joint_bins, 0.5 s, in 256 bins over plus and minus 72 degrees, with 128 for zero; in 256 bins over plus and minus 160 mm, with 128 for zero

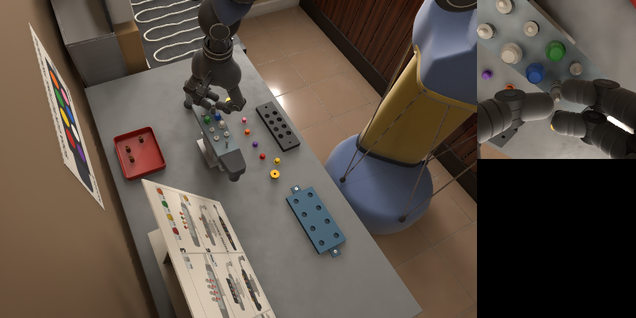R joints -3 122 -11 111 -69 22 -152, 514 -723 147, -5 -7 -100, -10 -99 7, 1, tips 0 -14 159, 15 13 161, -15 7 158. Torso joints 580. Base. Camera 992 -527 769, -49 -12 -86, -34 94 6

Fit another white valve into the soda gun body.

127 128 128 128 128 128 128 0 128 128 128 128 128 128 128 128 128 128 128 128 128
